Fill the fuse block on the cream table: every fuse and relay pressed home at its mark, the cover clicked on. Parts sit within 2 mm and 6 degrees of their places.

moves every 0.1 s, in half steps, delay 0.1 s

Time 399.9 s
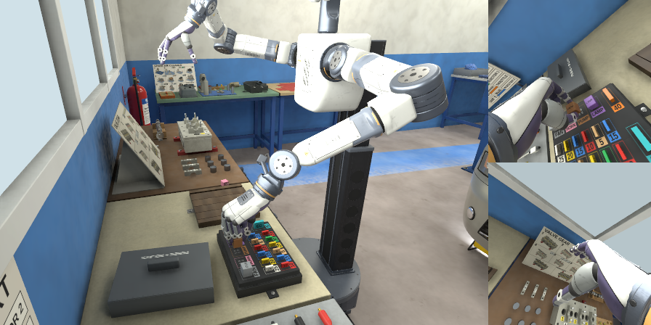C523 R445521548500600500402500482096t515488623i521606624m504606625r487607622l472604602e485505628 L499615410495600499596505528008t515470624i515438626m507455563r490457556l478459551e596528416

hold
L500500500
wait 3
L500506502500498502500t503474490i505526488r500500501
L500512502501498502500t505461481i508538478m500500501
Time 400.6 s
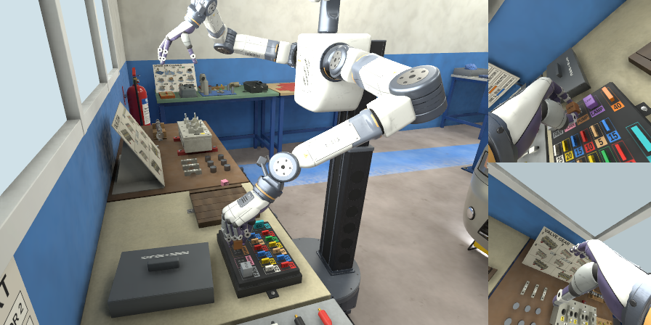C523 R445521548500600500402500482096t515488623i521606624m504606625r487607622l472604602e485505628 L499616410495600499596505528008t515470624i515438626m507455563r490457556l478459551e596528416

L501514502t506459479i509540476
L502512500t506458478m500500499
L502510500i509540476r500500499
L502512500
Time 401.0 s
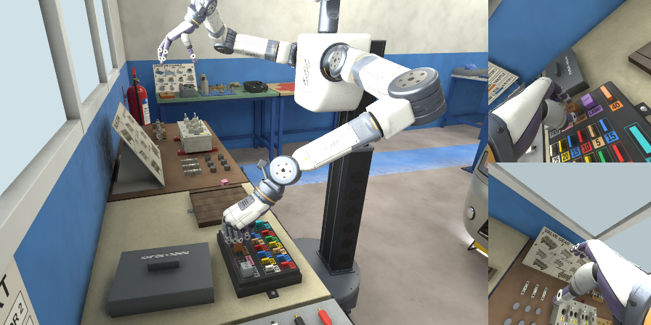C523 R445521548500600500402500482096t515488623i521606624m504606625r487607622l472604602e485505628 L499618410494600500596506529007t515468624i515438625m507455563r490457557l478459551e596529416

L502516499
L502518499
L504522499t506461479
L504524499
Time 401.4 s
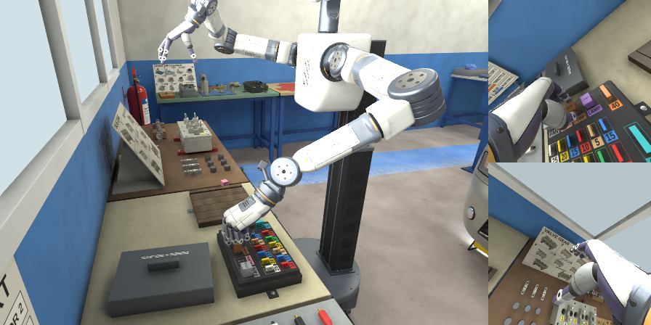C523 R445520549500600500402500482096t515488623i521606624m504606625r487607622l472604602e485505628 L499619410493600499596507528006t515467623i515437625m507455562r490457556l478459551e596530417

L504526499
L504526499
L504526499t505463481i509543475
hold
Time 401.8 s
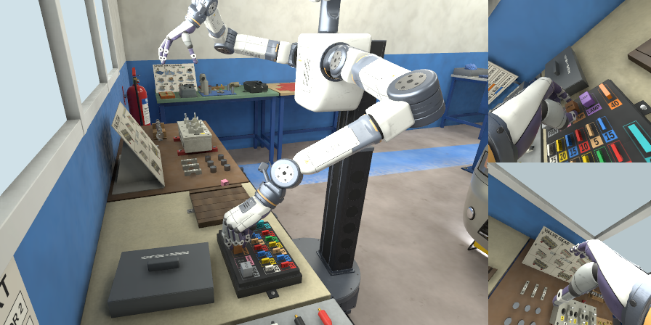C523 R445520549500600500402500482096t515488623i521606624m504606625r487607622l472604602e485505628 L499620410493600499596507528006t515466623i515436625m507455562r490457556l478459551e596531417

L502520500
L502518500
L500510500
L498502500
L498500500
